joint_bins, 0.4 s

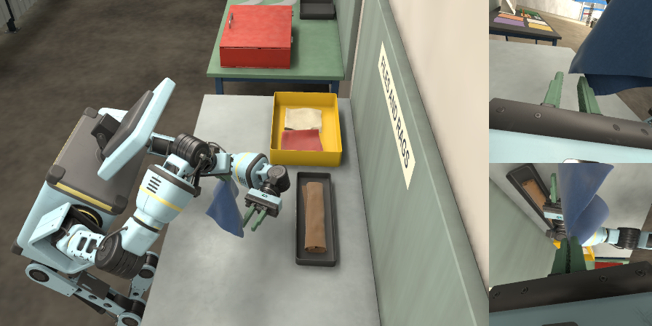R joints 158 37 -77 81 117 -91 151, 535 -144 358, 31 46 -83, -95 15 -27, 3. L joints 115 -7 -55 30 137 -83 -79, 599 -142 160, -40 -91 -11, -92 40 0, 24. Torso joints 303. Base. Camera 706 -1137 1276, -9 75 -65, 100 9 -3

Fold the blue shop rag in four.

128 128 128 128 128 128 128 0 125 121 129 134 124 138 131 56 128 128 128 128
